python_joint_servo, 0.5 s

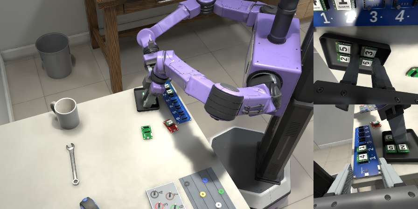R joints 91 17 78 72 140 81 -115, 461 106 18, -53 75 -40, 82 58 0, 59. L joints 145 48 39 121 -61 -79 106, 491 240 20, 32 13 -94, -39 92 0, 29. Torso joints 544. Camera 241 1136 1033, 15 -65 -74, -97 -24 1
right.servo_j([1.596, 0.289, 1.363, 1.251, 2.449, 1.412, -2.009])
right.gripper.move(0.059)
left.servo_j([2.529, 0.837, 0.683, 2.113, -1.070, -1.371, 1.844])
left.gripper.move(0.029)
torso.move(0.544)

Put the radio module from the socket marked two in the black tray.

right.servo_j([1.595, 0.289, 1.364, 1.251, 2.449, 1.413, -2.010])
right.gripper.move(0.049)
left.servo_j([2.550, 0.854, 0.694, 2.108, -1.035, -1.390, 1.791])
left.gripper.move(0.033)
